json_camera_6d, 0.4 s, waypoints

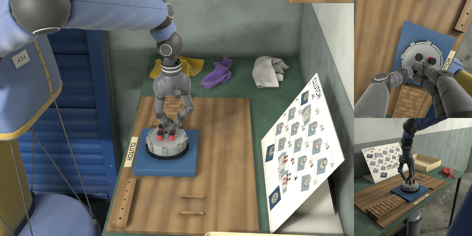R -10 11 1565, 4 83 55, -99 12 -12, 0, tips 0 -11 176, 15 9 177, -15 10 179. Base. Camera 1805, -3 -83 -56
{"arm": {"position": [-0.010, 0.011, 1.565], "rotation": [0.165, 0.540, -0.825, -0.985, 0.124, -0.116], "gripper": 0.000, "thumb": [0.000, -0.011, 0.176], "index": [0.015, 0.009, 0.177], "middle": [-0.015, 0.010, 0.179]}, "base": [0.000, 0.000, 0.000]}

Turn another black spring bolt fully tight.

{"arm": {"position": [-0.011, 0.016, 1.565], "rotation": [-0.603, 0.456, -0.654, -0.797, -0.311, 0.517], "gripper": 0.000, "thumb": [0.000, -0.003, 0.173], "index": [0.015, 0.004, 0.176], "middle": [-0.015, 0.003, 0.176]}, "base": [0.000, 0.000, 0.000]}
